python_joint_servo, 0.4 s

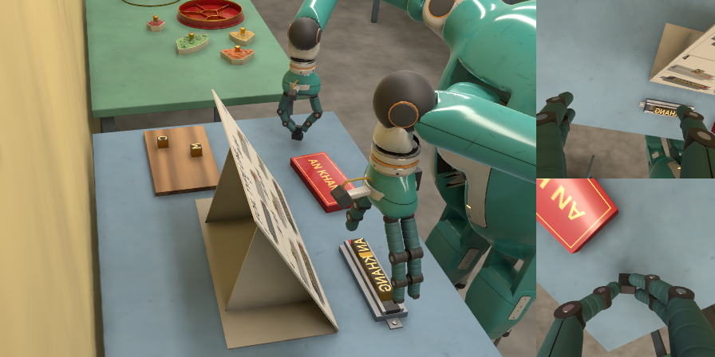R joints 45 92 -50 128 86 -76 87, 321 -353 56, -1 0 -100, 79 -61 0, 13, tips 0 -15 145, 12 12 145, -12 19 147. L joints 89 68 -58 80 -85 105 -57, 516 323 255, 0 0 -100, 0 -100 0, 126, tips 0 75 145, 12 -74 147, -12 -74 147. Torso joints 484. Base. Camera 923 883 836, -32 -76 -57, -93 37 3
right.servo_j([0.793, 1.609, -0.866, 2.230, 1.494, -1.332, 1.511])
right.gripper.move(0.013)
right.move_thumb(0.000, -0.015, 0.145)
right.move_index(0.012, 0.012, 0.145)
right.move_middle(-0.012, 0.019, 0.147)
left.servo_j([1.561, 1.180, -1.018, 1.391, -1.478, 1.838, -0.993])
left.gripper.move(0.126)
left.move_thumb(0.000, 0.075, 0.145)
left.move_index(0.012, -0.074, 0.147)
left.move_middle(-0.012, -0.074, 0.147)
torso.move(0.484)
base.move(0.000, 0.000, 0.000)

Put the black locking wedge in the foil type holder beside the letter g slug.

right.servo_j([0.907, 1.530, -0.829, 2.267, 1.543, -1.473, 1.599])
right.gripper.move(0.000)
right.move_thumb(0.000, -0.011, 0.144)
right.move_middle(-0.012, 0.010, 0.145)
left.servo_j([1.562, 1.179, -1.019, 1.388, -1.478, 1.838, -0.994])
